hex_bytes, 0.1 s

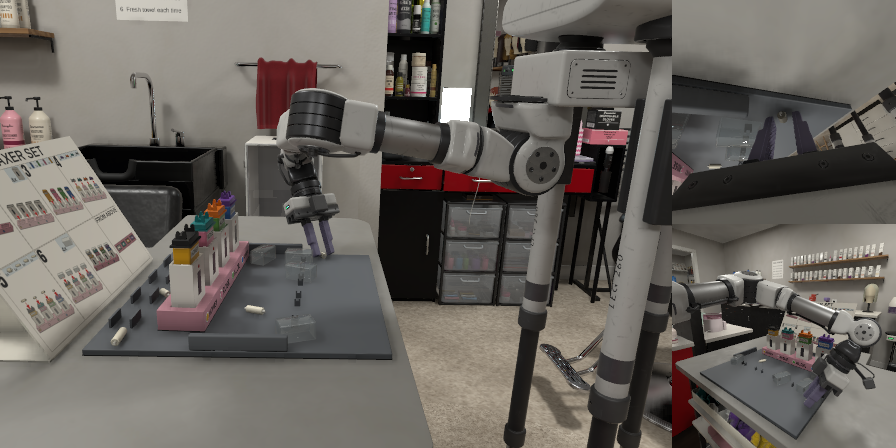R -21 351 1071, 28 85 -44, 85 -1 53, 24. Base. Camera 379, 1 26 96, 100 -2 0

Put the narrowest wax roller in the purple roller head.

800800800800800800FF5800800800
